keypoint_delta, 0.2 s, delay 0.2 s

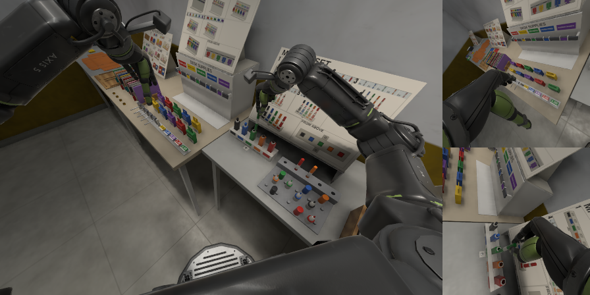R 145 330 471, 0 100 0, -14 0 99, 1, tips 15 35 124, 16 55 126, 7 46 63, -10 43 56, -22 42 51. L -211 223 420, 0 100 0, 22 0 -98, 96, tips 15 12 123, 21 -106 124, 4 -106 125, -13 -107 122, -28 -104 102. Base. Camera 523, 0 76 66, 100 0 0

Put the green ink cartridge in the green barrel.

R497503503500501505502500496t502513496i502487495m500499501r500500500l501499500 L501500499499499501499499501 B500500500
